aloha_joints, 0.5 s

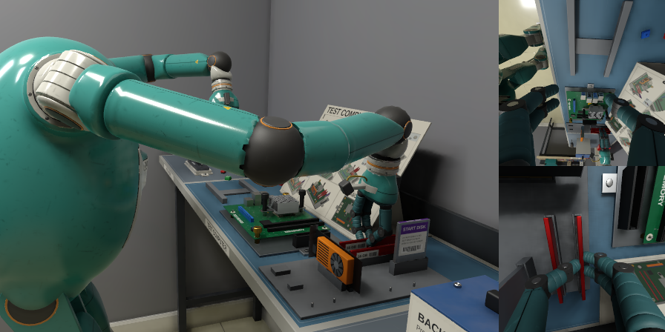R joints 66 57 -46 73 -98 91 116, 553 -311 892, 0 14 -99, 0 99 14, 0, tips 0 -9 144, 12 7 146, -12 7 146. L joints 80 76 -58 117 -72 74 58, 407 166 1013, 0 -38 -93, 100 0 0, 68, tips 0 43 145, 12 -42 147, -12 -42 147. Torso joints 475. Base. Camera 45 -966 1223, 35 91 -23, 94 -35 2
[1.397, 1.333, -1.015, 2.042, -1.254, 1.290, 1.007, 0.54, 0.000, 0.043, 0.145, 0.012, -0.042, 0.147, -0.012, -0.042, 0.147, 1.160, 0.997, -0.800, 1.282, -1.707, 1.582, 2.025, 0.00, 0.000, -0.009, 0.144, 0.012, 0.007, 0.146, -0.012, 0.007, 0.146, 0.475, 0.000, 0.000, 0.000]

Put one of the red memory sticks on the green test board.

[1.396, 1.333, -1.016, 2.041, -1.254, 1.290, 1.007, 0.54, 0.000, 0.043, 0.145, 0.012, -0.042, 0.147, -0.012, -0.043, 0.147, 1.193, 1.015, -0.788, 1.295, -1.686, 1.624, 2.037, 0.00, 0.000, 0.023, 0.123, 0.012, -0.020, 0.130, -0.012, -0.019, 0.131, 0.475, 0.000, 0.000, 0.000]
